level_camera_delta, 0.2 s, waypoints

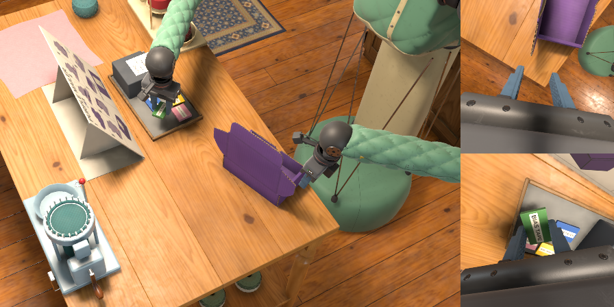R -117 1553 1283, -1 100 0, -93 -1 37, 38. L 308 1427 953, -16 98 9, 64 4 76, 45. Base. Camera 1641, 5 81 58, 100 -6 0

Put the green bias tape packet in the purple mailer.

R546476485501508499490 L500500500 B500500500
